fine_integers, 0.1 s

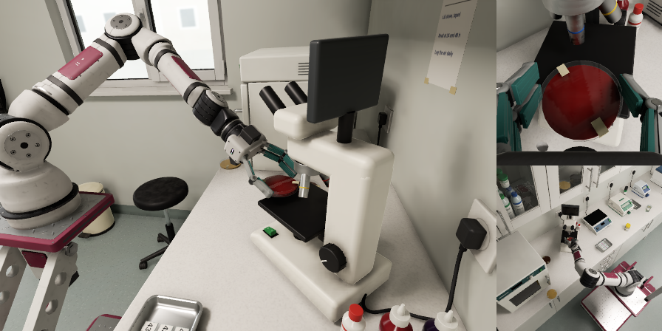R 275 -613 1087, -37 -74 -56, -85 51 -12, 86. Camera -246 -666 1390, 87 21 -45, 21 -98 -6
27508,-61296,108733,10491,-19973,6980,8588

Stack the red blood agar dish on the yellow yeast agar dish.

27907,-60602,108787,10482,-19977,6974,7770
